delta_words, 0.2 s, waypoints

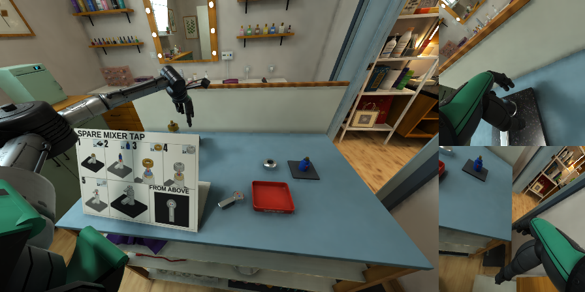R 416 366 47, 0 100 -1, 46 1 89, 96, tips 15 -12 123, 21 106 124, 4 106 125, -13 107 122, -28 104 102. L -148 305 596, 1 100 0, 12 0 -99, 71, tips 15 -3 124, 24 -90 125, 6 -90 125, -10 -41 66, -21 -39 60. Base. Head 27 32. Camera 486, -3 62 79, 100 5 0

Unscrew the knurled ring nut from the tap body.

R left 2 up 3 away 1 tipaway 0t500500500 L left 49 up 4 away 20 cw 3 open 1t500500500i500500500r500500499l500500500 B500500500
